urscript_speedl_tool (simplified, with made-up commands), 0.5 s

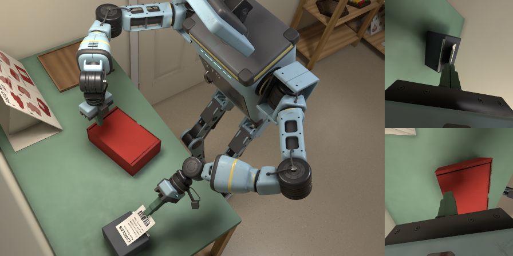R -212 1162 830, 4 100 -3, 63 0 77, 0. L -12 1185 499, -67 54 -51, -44 -84 -31, 0. Base. Camera 2128, 9 81 58, 99 -11 0

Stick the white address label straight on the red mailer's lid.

right: speedl(in_tool([0.000, 0.000, 0.000, 0.00, 0.00, 0.00]), a=5)
right: rq_move(255)
left: speedl(in_tool([-0.046, 0.076, -0.112, 0.00, 0.03, -0.02]), a=5)
left: rq_move(255)
set_base([0.000, 0.000, 0.000])
